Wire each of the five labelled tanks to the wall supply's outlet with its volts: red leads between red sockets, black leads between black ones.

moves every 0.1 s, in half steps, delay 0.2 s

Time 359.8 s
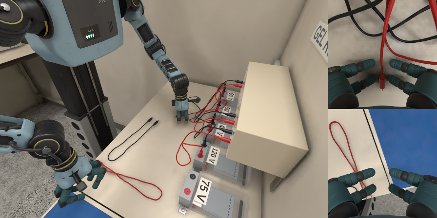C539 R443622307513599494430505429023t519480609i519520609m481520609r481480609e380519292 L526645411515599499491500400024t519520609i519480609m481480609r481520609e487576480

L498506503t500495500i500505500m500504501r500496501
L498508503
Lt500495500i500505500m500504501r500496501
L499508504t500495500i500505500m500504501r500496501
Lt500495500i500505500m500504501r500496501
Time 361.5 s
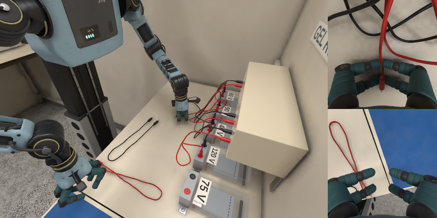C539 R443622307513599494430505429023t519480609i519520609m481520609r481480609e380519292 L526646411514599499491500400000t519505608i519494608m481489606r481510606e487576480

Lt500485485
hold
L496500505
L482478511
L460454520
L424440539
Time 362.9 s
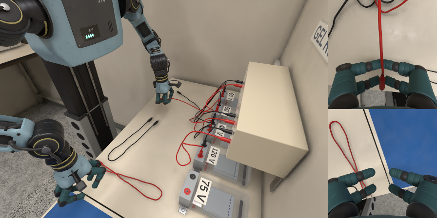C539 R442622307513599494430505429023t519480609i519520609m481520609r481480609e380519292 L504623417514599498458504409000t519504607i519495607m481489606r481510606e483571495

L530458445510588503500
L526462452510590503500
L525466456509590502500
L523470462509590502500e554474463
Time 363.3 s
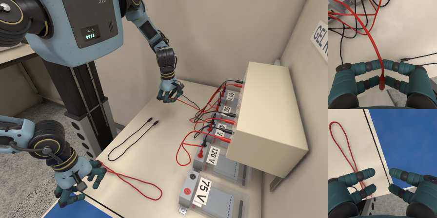C539 R443622307513599494430505429023t519480609i519520609m481520609r481480609e380519292 L509615407512599498419509442000t519504607i519495607m481489606r481510606e494571485

L519472467509590502500
L517474473508590503500
L517474480508590503500
L518474486506590502500
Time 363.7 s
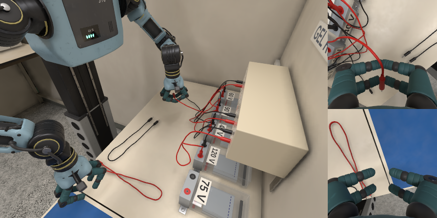C539 R443622307513599494430505429023t519480609i519520609m481520609r481480609e380519292 L513610400510600499401510493000t519504607i519495607m481489606r481510606e503567477

L520474490506592502500
L522474497506592502500
L527476500506590502500
L532476504506590502500
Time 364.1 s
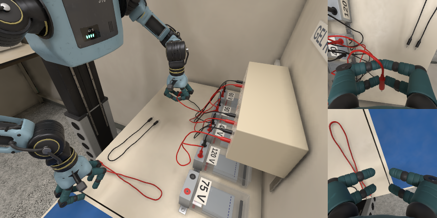C539 R443622307513599494430505429023t519480609i519520609m481520609r481480609e380519292 L517605397508600498411508546000t519504607i519495607m481489606r481510606e510563474

L537476507506590502500
L545476510504590501500
L551476512504590501500
L561476512504590501500
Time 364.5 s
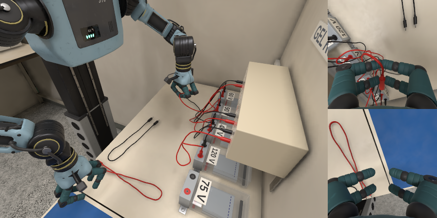C539 R443622307513599494430505429023t519480609i519520609m481520609r481480609e380519292 L522601398505600499447504585000t519504607i519495607m481489606r481510606e515557474

L571478512504588501500
L583480509503588500500
L594484504503584500500
L604492494503574500500
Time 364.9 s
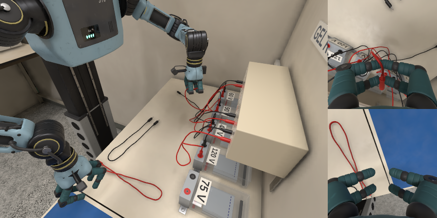C539 R443622307513599494430505429023t519480609i519520609m481520609r481480609e380519292 L533598399504600499497501600000t519504607i519495607m481489606r481510606e519550475

L608502485503562500500
L599510476501540498500
L582512473
L551510481
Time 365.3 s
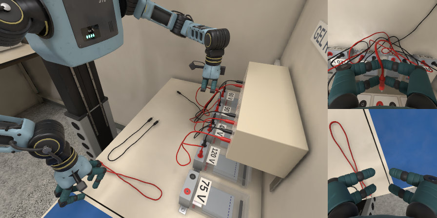C539 R443622307513599494430505429023t519480609i519520609m481520609r481480609e380519292 L551597398502600499539500592000t519504607i519495607m481489606r481510606e522545472

hold
hold
hold
hold
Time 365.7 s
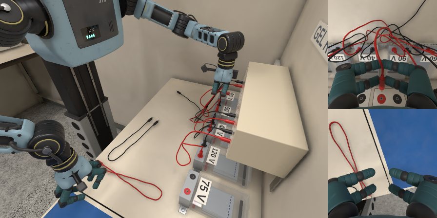C539 R443622307513599494430505429023t519480609i519520609m481520609r481480609e380519292 L560598395502600499544500590000t519504607i519495607m481489606r481510606e524544464

hold
L509498494496498495500
L519496487496498492500
L526496485496498492500
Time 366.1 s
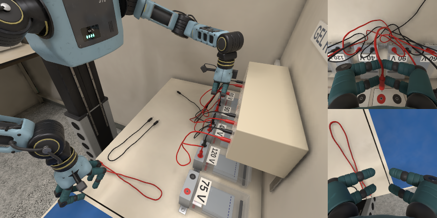C539 R443622307513599494430505429023t519480609i519520609m481520609r481480609e380519292 L560598395503600499544500590000t519504607i519495607m481489606r481510606e524544464

L524498488
L520500490
L516498495
L510498497
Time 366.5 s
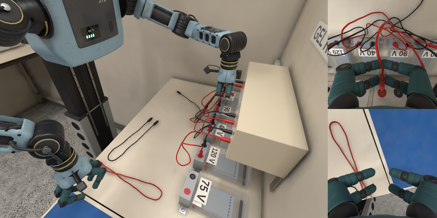C539 R443622307513599494430505429023t519480609i519520609m481520609r481480609e380519292 L564598392507600497543500590000t519504607i519495607m481489606r481510606e524544462

hold
hold
hold
hold
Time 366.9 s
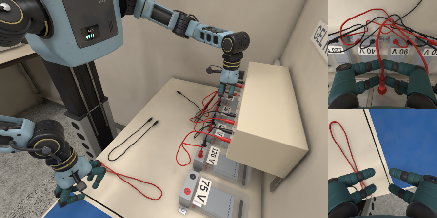C539 R443622307513599494430505429023t519480609i519520609m481520609r481480609e380519292 L566598391507600497543500590000t519504607i519495607m481489606r481510606e524543460

L508500499
L515500496
L523500492
L528500489
L528502489
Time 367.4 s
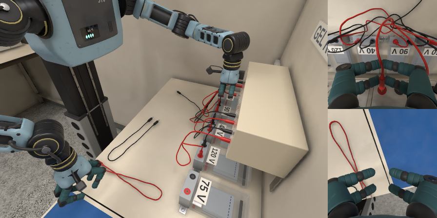C539 R442622307514599494430505429023t519480609i519520609m481520609r481480609e380519292 L566598391507600497543500590000t519504607i519495607m481489606r481510606e524543459

Lm500515487r500485487
hold
hold
Li500522476
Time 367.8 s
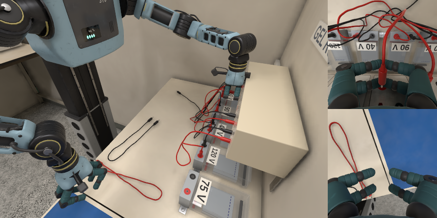C539 R444623307513599494430505429023t519480609i519520609m481520609r481480609e380519292 L571599389507600497543500590000t519504607i519495607m481495603r481504603e524542456

Lm500515485r500485485
hold
Lt500486487i500520478m500514487r500486487
Lt500489489i500517482m500510490r500490490
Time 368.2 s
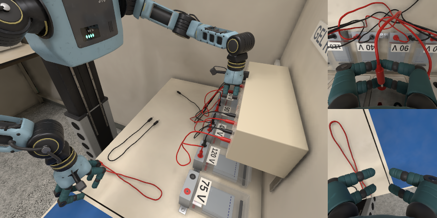C539 R442622307514599494430505429023t519480609i519520609m481520609r481480609e380519292 L570598390507600497543500590000t519504607i519495607m481495604r481504604e524542456

L499498502t500492492i500514487m500506494r500494494
Lt500495494i500510491m500502497r500498497
Lt500498497i500505495m500497501r500503501
L500500503t500501500i500500499m500492504r500508504
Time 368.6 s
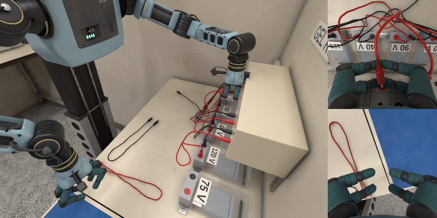C539 R443622307513599494430505429023t519480609i519520609m481520609r481480609e380519292 L570598389507600497543500590000t519504607i519495607m481495603r481504603e524542456

Lt500502501i500497501m500490505r500510505
hold
Li500499500m500496502r500504502
Lt500496497i500506496m500505497r500495497
